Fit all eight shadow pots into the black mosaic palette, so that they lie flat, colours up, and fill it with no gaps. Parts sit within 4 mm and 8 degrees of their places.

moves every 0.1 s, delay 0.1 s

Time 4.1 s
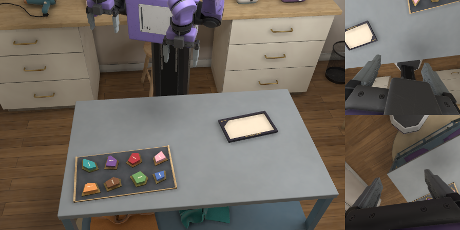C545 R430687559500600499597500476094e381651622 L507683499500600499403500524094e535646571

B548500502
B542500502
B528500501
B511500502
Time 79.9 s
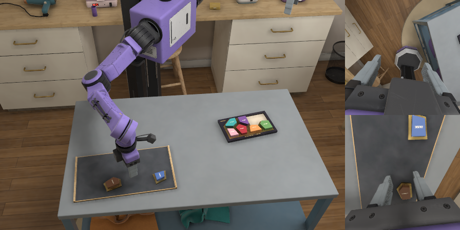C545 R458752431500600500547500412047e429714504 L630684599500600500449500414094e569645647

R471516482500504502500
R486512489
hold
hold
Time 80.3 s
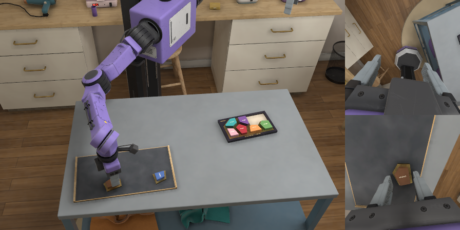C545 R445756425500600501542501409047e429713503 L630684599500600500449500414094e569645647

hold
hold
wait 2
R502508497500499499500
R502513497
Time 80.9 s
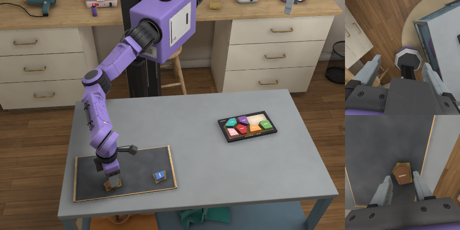C545 R445757425499600500542501409047e429714503 L630684599500600500449500414094e569645647

R501518498
R502519497500500499496
R503516497
R503512497
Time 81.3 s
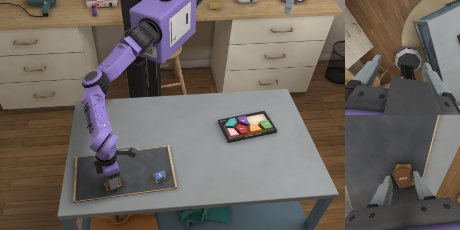C545 R444761425500600500542500409042e429715504 L630684599500600500449500414094e569645647

R503508497
hold
hold
R503503497500500500486
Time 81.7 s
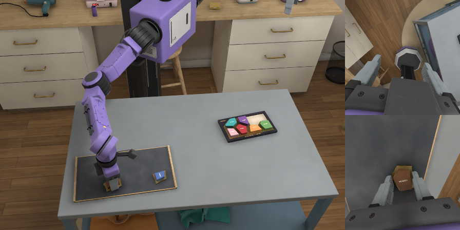C545 R444763425500600500542500409043e429716504 L630684599500600500449500414094e569645647

hold
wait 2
R503503496500499500493
R503503496500499500504
hold
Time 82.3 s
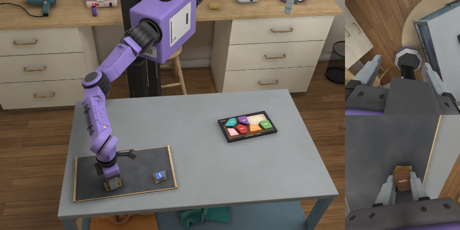C545 R444763425500600500542500409034e428717504 L630684599500600500449500414094e569645647

hold
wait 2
R503491497
R504481498500501500500
R513475503500504500500
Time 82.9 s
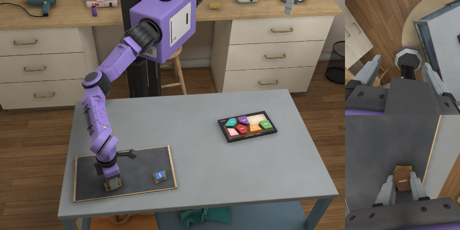C545 R444763425500600500542500409034e428716504 L630684599500600500449500414094e569645647

R524480510501508500500
R539487519501513500500e491514509
R552494526501517500500
R561498530501520500500
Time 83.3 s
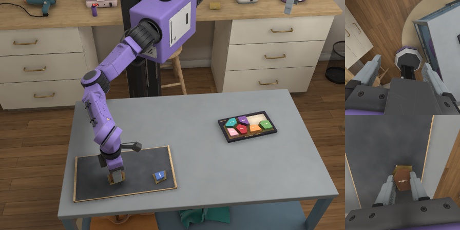C545 R450754428500600499535499406034e428716505 L630684599500600500449500414094e569645647

R564501532501522500500
R565502532501522499500
R566503532501522499500
R566503532501522499500e502501499
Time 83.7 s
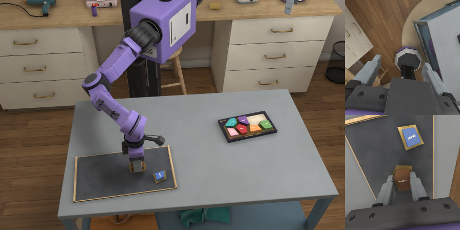C545 R469753439499600499511499401034e428719505 L630684599500600500449500414094e569646647

R567503532500522499500e502493497
R567503533500522499500e504484494
R567503533500521499500e507478492
R568502533501521499500e510472491
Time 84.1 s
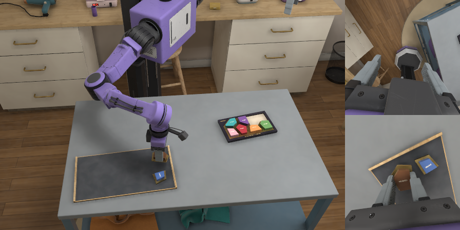C545 R490753450499600499485499401034e431715502 L630684599500600500449500414094e569646647

R567502533501522499500
R566502532501522499500
R565502532501522499500
R564502532501522499500
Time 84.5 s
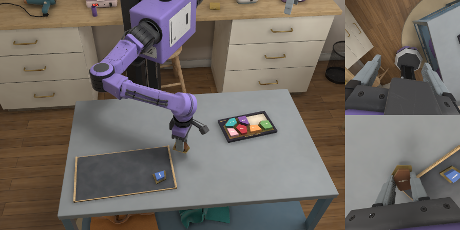C545 R510753461499600499460499408034e440699497 L630684599501600500449500414094e569646647

R563502533501523499500
R563502533500523499500
R563501533500523499500
R563501532500522499500
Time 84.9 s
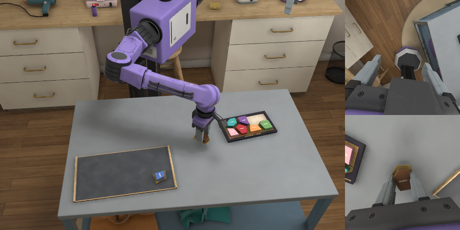C545 R531753473499600500438499421034e456686494 L630684599500600500449500414094e569646647

R563501532501523499500
R563501532501523499500
R564501532500523499500
R564501532500522499500
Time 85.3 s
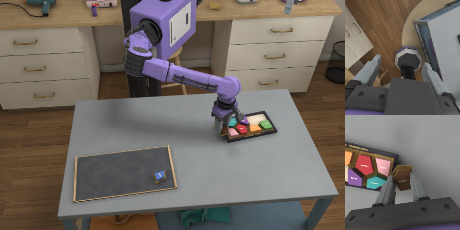C545 R551753485499600500420500440034e475682495 L630684599500600500449500414094e569646647

R564502532500522499500
R563503532500522500500
R560505530500521500500
R551508525500518500500
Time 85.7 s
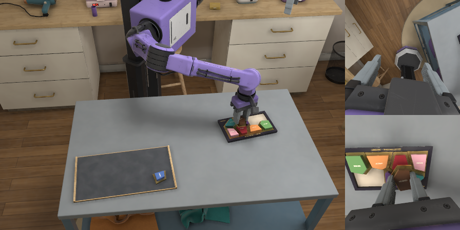C545 R572753496500600500407500462034e495682500 L630684599500600500449500414094e569646647

R540509518500514499500
R525510509
R513509503500504499500
hold
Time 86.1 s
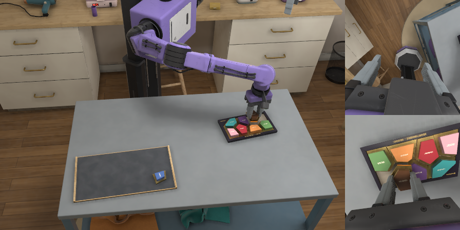C545 R586756504499600500402500479034e508685506 L630684599500600500449500414094e569646647

R503504498
hold
hold
hold
hold
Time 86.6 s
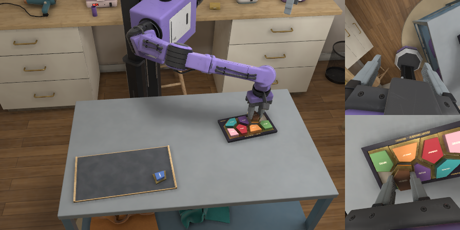C545 R586757504500600500402500480034e509686507 L630684599500600500449500414094e569646647

R502505499
R503508500
R503512500500499500500
R503513499
R502512499
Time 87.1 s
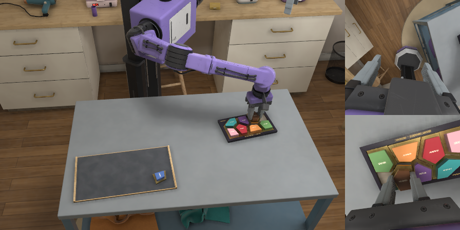C545 R586759504500600500402500480034e509686507 L630684599500600500449500414094e569646647

R502511498
R502508498
R502506497
R502505497
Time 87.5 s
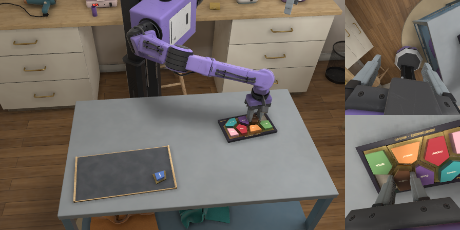C545 R586762504500600500402500479034e509688506 L630684599500600500449500414094e569646647

hold
R503504498
hold
hold
hold
